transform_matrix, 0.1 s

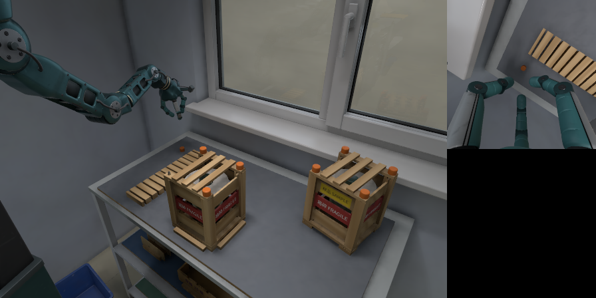R 707 16 227, 23 -3 -97, -94 26 -23, 33, tips 0 -24 152, 21 12 153, -22 12 153. Base. Camera -281 -651 775, 77 36 -53, 40 -92 -4
matrix: -0.262 -0.936 0.234 0.707 -0.965 0.262 -0.035 0.016 -0.029 -0.235 -0.972 0.227; gripper: 0.033; thumb: 0.000 -0.024 0.152; index: 0.021 0.012 0.153; middle: -0.022 0.012 0.153
base: 0.000 0.000 0.000

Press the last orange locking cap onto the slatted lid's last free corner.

matrix: -0.144 -0.953 0.265 0.729 -0.989 0.143 -0.024 0.034 -0.015 -0.266 -0.964 0.208; gripper: 0.032; middle: -0.021 0.012 0.153
